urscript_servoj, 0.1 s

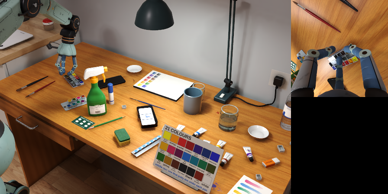R joints -13 61 60 3 71 13, 530 151 799, -33 0 -94, 94 -2 -33, 27, tips 0 -21 147, 19 11 147, -19 11 147. Torso joints 271. Base. Camera -443 -1009 1615, 68 47 -56, 56 -83 -1
servoj([-0.2294, 1.0559, 1.0405, 0.0470, 1.2379, 0.2344])
rq_move(207)
set_thumb([0.000, -0.021, 0.147])
set_index([0.019, 0.011, 0.147])
set_middle([-0.019, 0.011, 0.147])
set_torso([0.271])
set_base([0.000, 0.000, 0.0000])

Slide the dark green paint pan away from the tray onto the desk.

servoj([-0.2616, 1.0859, 0.9833, -0.0235, 1.2863, 0.0646])
rq_move(219)
set_thumb([0.000, -0.019, 0.146])
set_index([0.017, 0.010, 0.146])
set_middle([-0.017, 0.010, 0.146])
